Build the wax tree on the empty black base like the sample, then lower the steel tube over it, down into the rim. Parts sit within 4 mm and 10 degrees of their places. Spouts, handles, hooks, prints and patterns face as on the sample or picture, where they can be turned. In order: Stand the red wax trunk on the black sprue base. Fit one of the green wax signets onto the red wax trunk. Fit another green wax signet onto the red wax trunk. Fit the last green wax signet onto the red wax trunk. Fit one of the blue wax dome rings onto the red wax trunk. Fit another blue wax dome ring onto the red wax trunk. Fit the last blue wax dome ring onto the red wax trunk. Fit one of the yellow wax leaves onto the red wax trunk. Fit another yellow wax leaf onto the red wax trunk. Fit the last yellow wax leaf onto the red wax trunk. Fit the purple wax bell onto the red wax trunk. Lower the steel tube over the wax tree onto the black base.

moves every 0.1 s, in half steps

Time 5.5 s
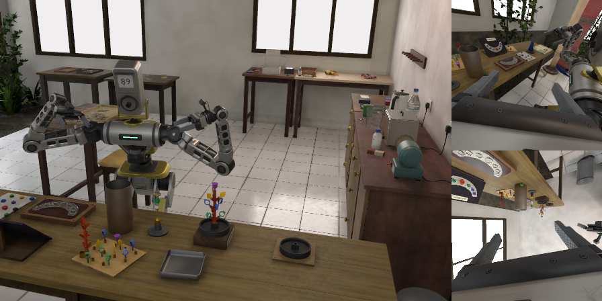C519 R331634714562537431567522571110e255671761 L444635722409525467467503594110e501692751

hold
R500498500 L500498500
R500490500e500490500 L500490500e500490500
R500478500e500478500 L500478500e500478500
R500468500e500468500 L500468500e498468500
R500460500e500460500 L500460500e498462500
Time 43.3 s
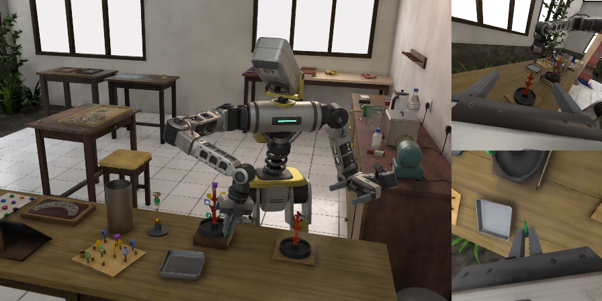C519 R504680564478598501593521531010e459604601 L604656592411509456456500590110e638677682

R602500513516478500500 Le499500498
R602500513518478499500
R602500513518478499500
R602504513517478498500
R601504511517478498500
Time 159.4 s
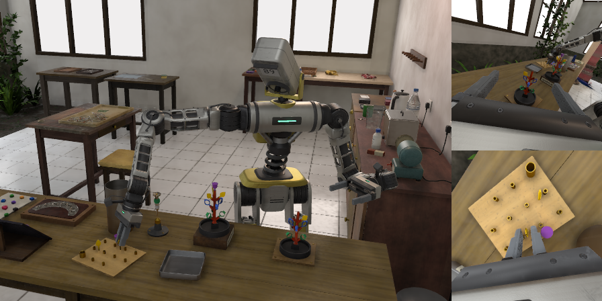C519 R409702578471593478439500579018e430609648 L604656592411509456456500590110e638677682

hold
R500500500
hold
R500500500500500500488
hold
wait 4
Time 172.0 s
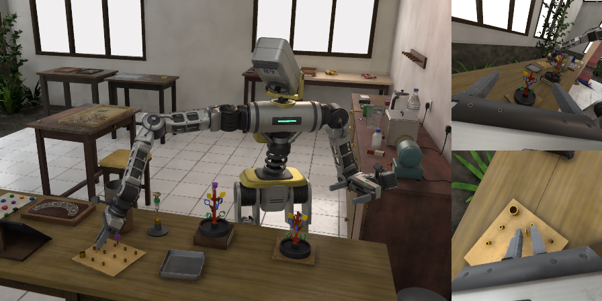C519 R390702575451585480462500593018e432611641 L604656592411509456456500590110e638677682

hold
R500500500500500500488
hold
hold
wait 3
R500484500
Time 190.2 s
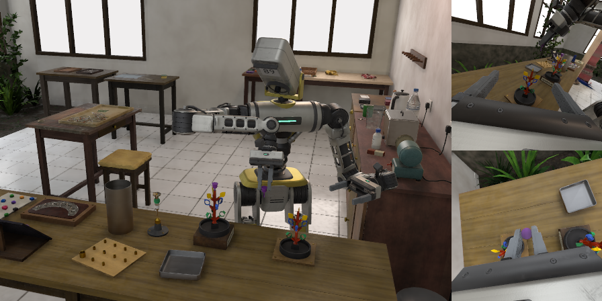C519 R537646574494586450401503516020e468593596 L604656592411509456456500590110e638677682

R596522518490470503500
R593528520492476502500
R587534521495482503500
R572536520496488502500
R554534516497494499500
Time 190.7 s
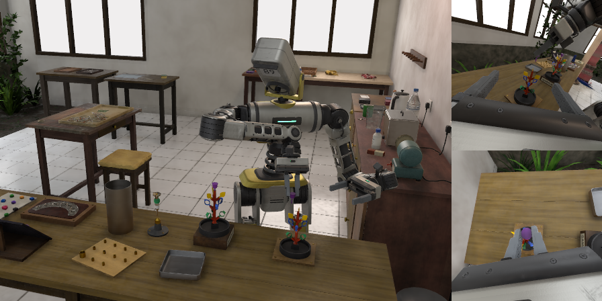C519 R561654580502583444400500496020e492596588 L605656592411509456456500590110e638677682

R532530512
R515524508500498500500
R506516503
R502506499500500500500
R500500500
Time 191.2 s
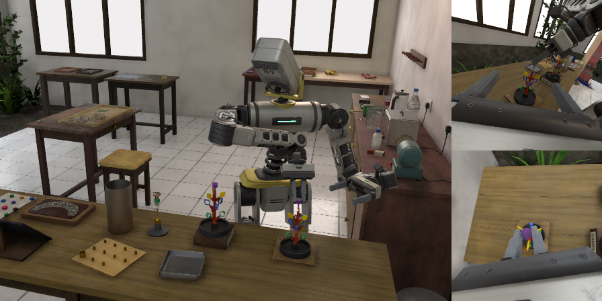C519 R566659581503582443400500494020e498599587 L604656592411509456456500590110e638677682

hold
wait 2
R500504500499500498500
R502508499500500496500
R502510499
R500510500
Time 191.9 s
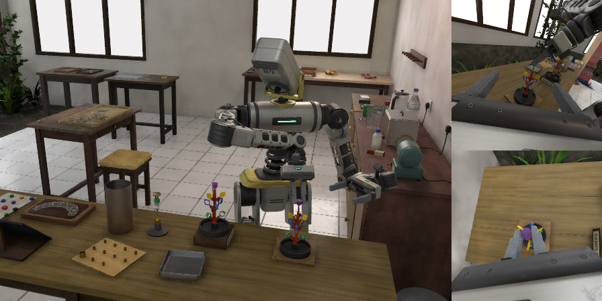C519 R566660581505582443400502494020e498600587 L604656592411509456456500590110e638677682

R500512500
R500514500
R500518500
R500522500
R500522500
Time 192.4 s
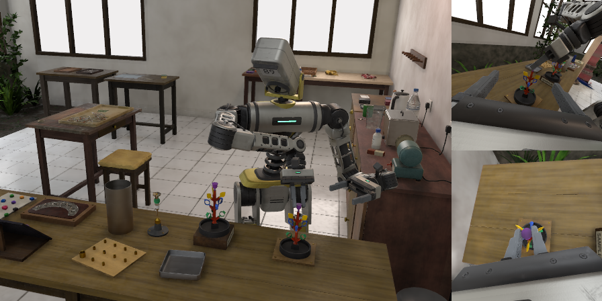C519 R566664581505582443400502494020e498602587 L604656592411509456456500590110e638677682

R500518500
R498520501
R498522501
R496522502
R496520502
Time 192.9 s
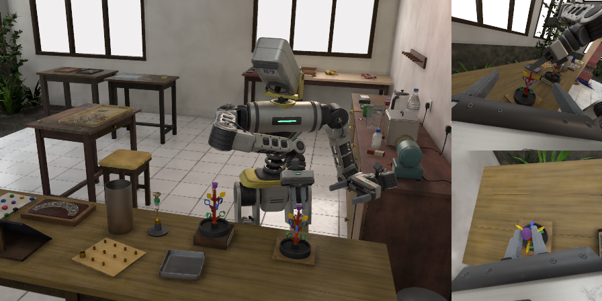C519 R567665581506581441400503494020e499603586 L604656592411509456456500590110e638677682

R496514502
R496506500505500502505
R497500499
R500496500
R500496500
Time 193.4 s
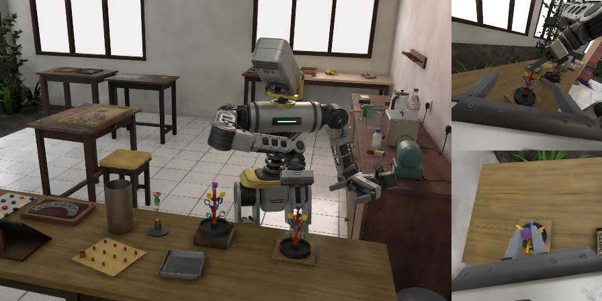C519 R566665581505582443400502494020e498603587 L604656592411509456456500590110e638677682

hold
hold
hold
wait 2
R500500500500500500540
R500500500500500500540
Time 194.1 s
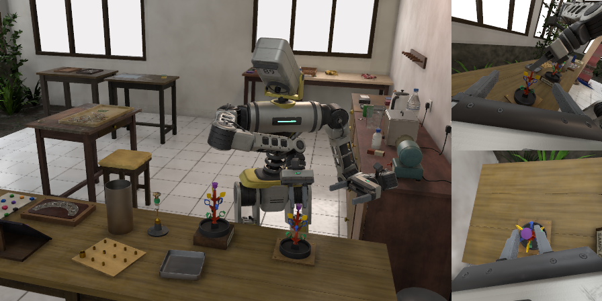C519 R566664581505582443400502494047e498602587 L604656592411509456456500590110e638677682

R500500500500500500540
R500500500500500500540
R500500500500500500540
R500500500500500500511
hold
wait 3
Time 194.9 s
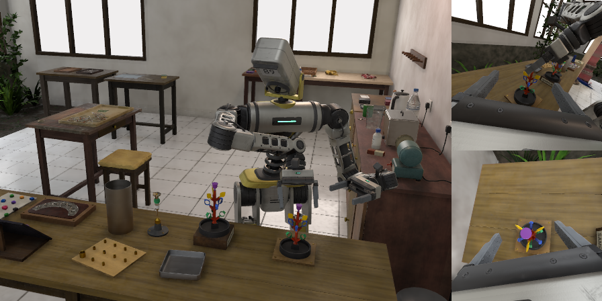C519 R566664581505582443400502494110e498602587 L604656592411509456456500590110e638677682

R499486507
R495470512
R473460496500502500500
R446458477500504500500
R425460463502508499500
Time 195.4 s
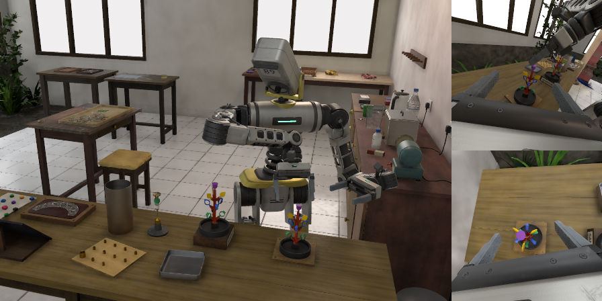C519 R560657580504582443400502496110e491598588 L605656592411509456456500590110e638677682

R411466457504514500500
R403470459504518500500
R400472463506522499500
R399476468506524499500
R399478473504524500500
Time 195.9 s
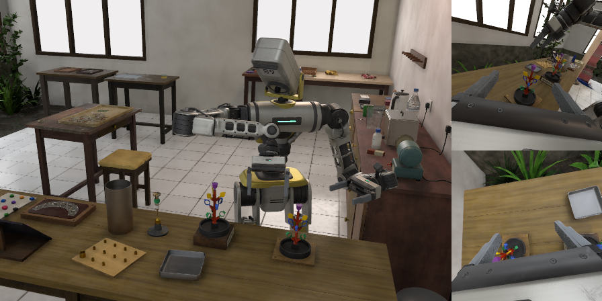C519 R534648570496585447401503513110e465595598 L604656592410509456456500590110e638677682

R396480479503524501500
R393482483503526501500e432498559
R394484489504526500500
R393486496504524500500
R392490502504524503500
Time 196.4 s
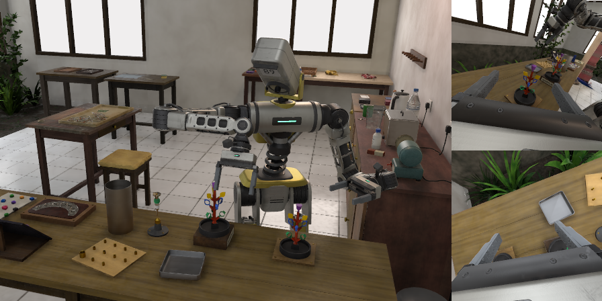C519 R505644566485587453407503536110e445596615 L605656592410509456456500590110e638677682

R392492506502526504500
R393492512501526502500
R392492519501524502500
R393496526501524502500
R396498531501526502500
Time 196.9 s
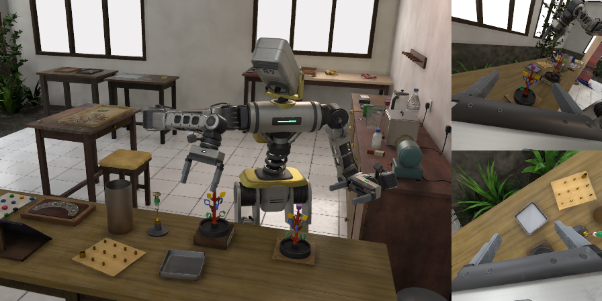C519 R476642570473587459417501556110e433603636 L604656592410509456456500590110e638677682

R399500536500526504500
R400502542500524504500
R403506548499524503500
R406508553497526504500e495534584
R409508558497526504500
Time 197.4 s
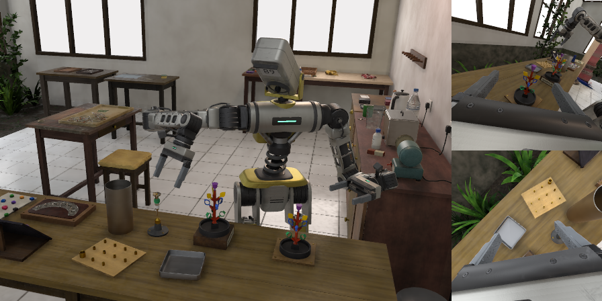C519 R449643582462586466433500574110e429610659 L604656592410509456456500590110e638677682

R413510563497524504500
R416514568498524505500
R421514572498524505500
R425516577498524505500e525528584
R428518577497522506500e532530585
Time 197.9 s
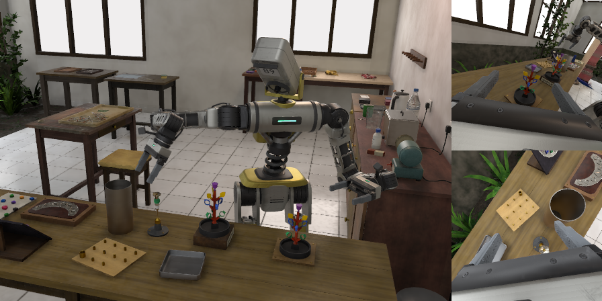C519 R426646601452584474451499587110e433618683 L604656592410509456456500590110e638677682

R435522578496518505500e539522586
R443522576497514504500e543518579
R454522566499510503500e540516565
R464522551e535512552
R475522534500502500500
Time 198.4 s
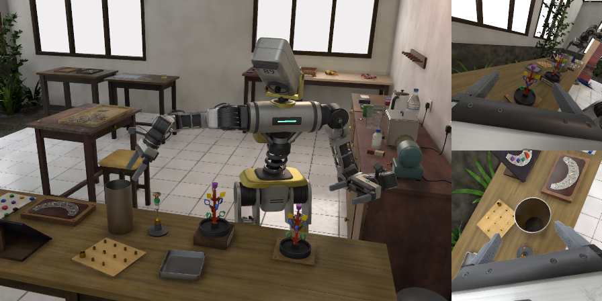C519 R412652620447582478462500592110e444623702 L604656592411509456456500590110e638677682

R483518518
R489512506
hold
hold
hold
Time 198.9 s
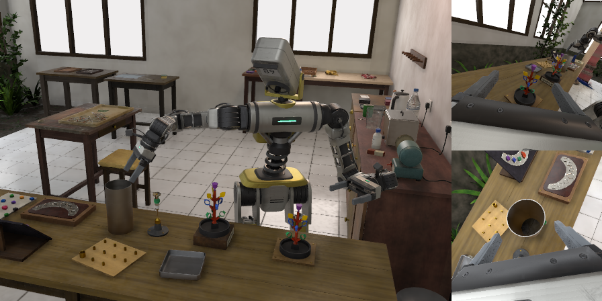C519 R409655622447582478462500592110e446624705 L604656592411509456456500590110e638677682

R495508498
R488520495
R482532492
R476538490
R474542489
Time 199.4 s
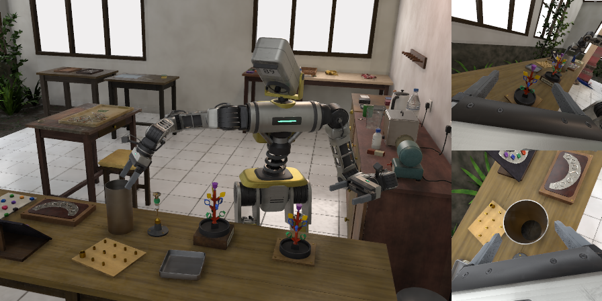C519 R405661621447582478462500593110e445624704 L604656592411509456456500590110e638677682

R471544488e489488488
R474540489
R477534492
R483526493
R487520493
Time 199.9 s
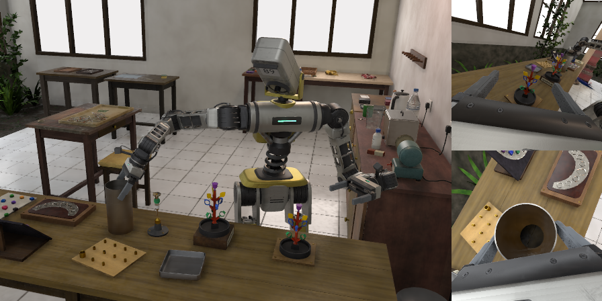C519 R398672618447582478462500593110e443622701 L604656592411509456456500590110e638677682

R493512495
R496506497
hold
hold
hold
R500500500500500500460
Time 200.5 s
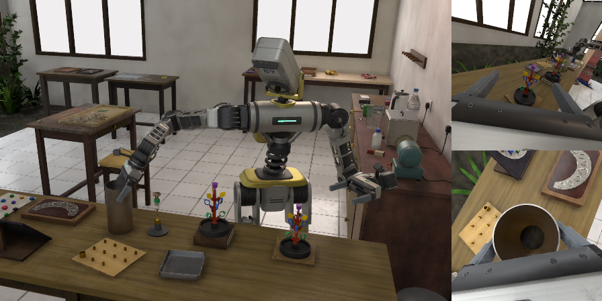C519 R398673617447582478462500592110e442622700 L604656592411509456456500590110e638677682

R500500500500500500460
R500500500500500500460
R500500500500500500490
R500500500500500500490
R500500500500500500490
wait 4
R500486500
R502466499e500498500
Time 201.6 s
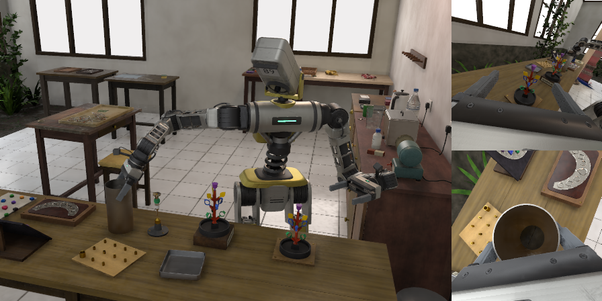C519 R398672618447582478462500593098e442622700 L604656592411509456456500590110e638677682

R504442491e494492494
R510426481500498500500e488486486
R522422461502494499500e477484467
R533424443502490499500e471484450
R545430435502484499500e471484445
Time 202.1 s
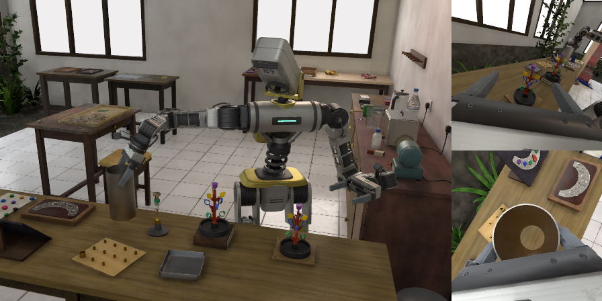C519 R403652608450583477457499590098e438619693 L604656592411509456456500590110e638677682

R552436433503480496500e472484440
R557442433504478495500e474486435
R561444433503478496500
R565448435503478496500
R571452437503476496500
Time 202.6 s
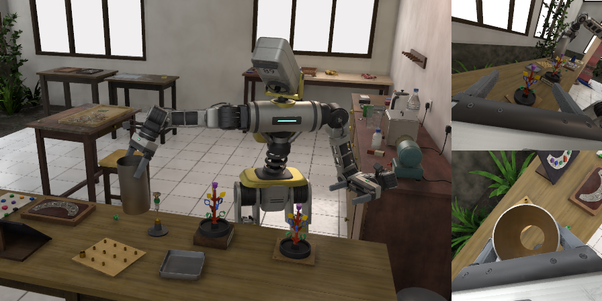C519 R420638590459586470439498579098e431614676 L604656592411509456456500590110e638676682

R574456440503476496500
R575458441501478497500
R580460446501478497500
R583462448501476497500
R585464452501476497500
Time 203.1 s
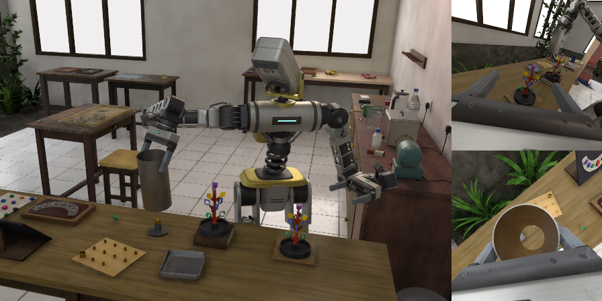C519 R442627575469588464423499564098e429607656 L604656592411509456456500590110e638676682

R587466455502476499500
R591468458499476498500
R595472462499476498500
R597474466499476498500
R598476470499476498500
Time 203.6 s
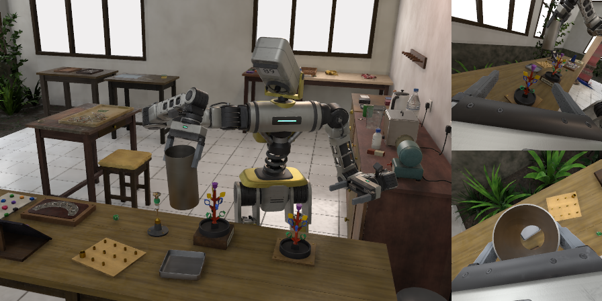C519 R465620565478588459412500547098e433601637 L604656592411509456456500590110e638676682

R600478475499476498500e527472440
R600480480497478499500e530470443
R603482485497476499500e532470446
R603486490497476499500
R604488494497476499500
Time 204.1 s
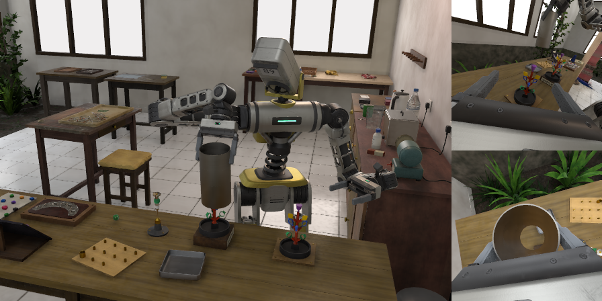C519 R495615560489587453403501524098e442594621 L604656592411509456456500590110e638677682

R604492499497476499500
R604492503496476500500
R605494509496478500500
R603498515496478500500
R603500517496476500500e552478461
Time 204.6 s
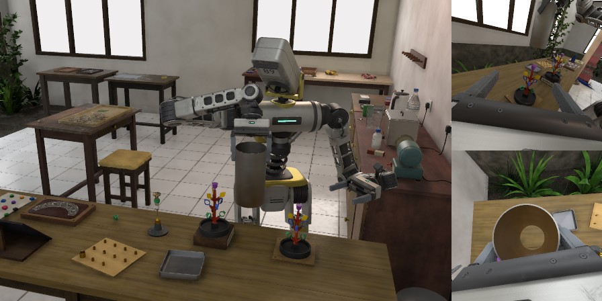C519 R524615562500586448400501503098e455589607 L604656592411509456456500590110e638677682

R601502523495476498500
R600502530493476499500
R599506535494478501500
R597508536494480501500
R589510538496484500500
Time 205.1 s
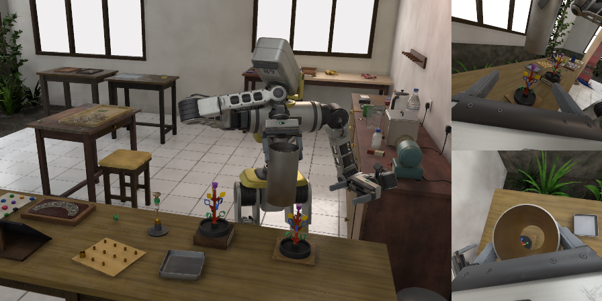C519 R548616569510583445401501484098e472584597 L604656592411509456456500590110e638677682

R579512541498490501500
R567512539498494501500
R552510533
R534510525
R521510518
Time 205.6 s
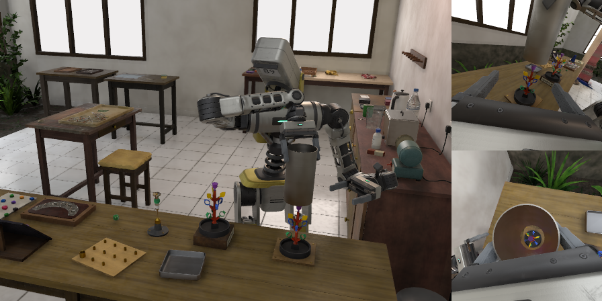C519 R565620579512582444402500478098e488582592 L605656592411509456456500590110e638677682

R510506510
hold
hold
R498508501500498500500
R501518502500496500500
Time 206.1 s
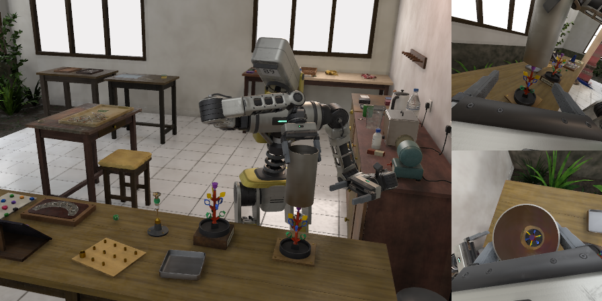C519 R566622580513582445403500477098e490582592 L604656592411509456456500590110e638677682

R501528502
R498536501
R498548501
R501558502
R501568502
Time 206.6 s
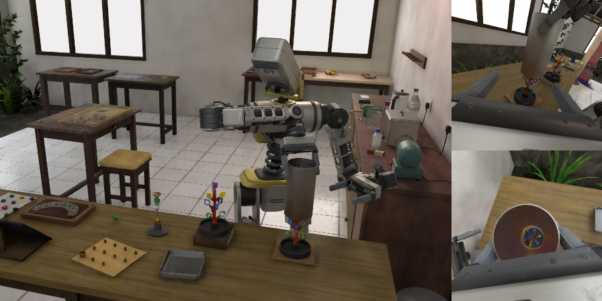C519 R566633580513582444403500477098e490588590 L604656592411509456456500590110e638677682

R499574503
R499578503
R500578500
R499574503
R497568504
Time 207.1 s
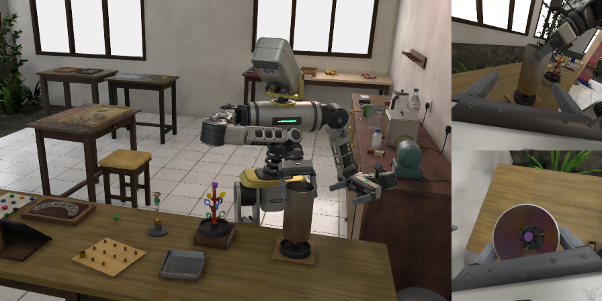C519 R566657580513582444403500477098e491600588 L604656592411509456456500590110e638677682

R500552504
R501534502
R500518500
R500508500
hold
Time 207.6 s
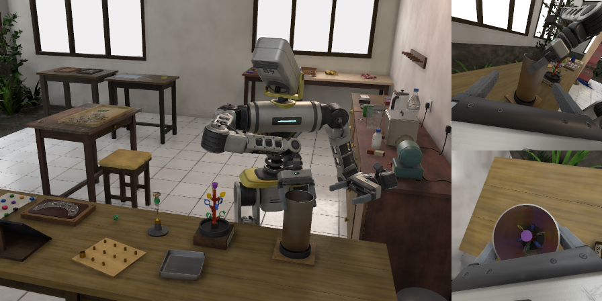C519 R566664580513582445403500477098e492605587 L604656592411509456456500590110e638677682

hold
hold
R498504501
R498508501499502498500
R501510502
R501508502
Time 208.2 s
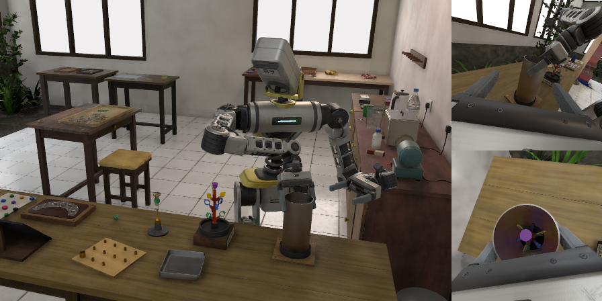C519 R566666580513582444403501477098e493606587 L604656592411509456456500590110e638677682

R500508500
R498512501
R500516500
R500520500
R500520500
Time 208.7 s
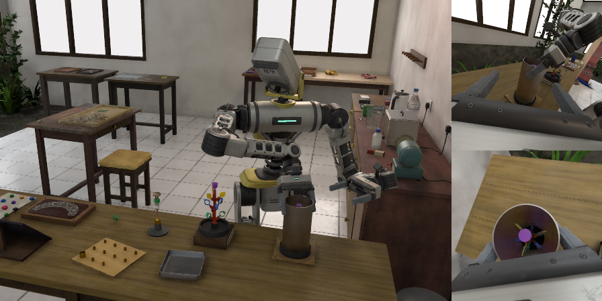C519 R567669580513582444403500477098e493608587 L604656592411509456456500590110e638677682

R500520500
R498524501
R498526501
R498528501
R498526501
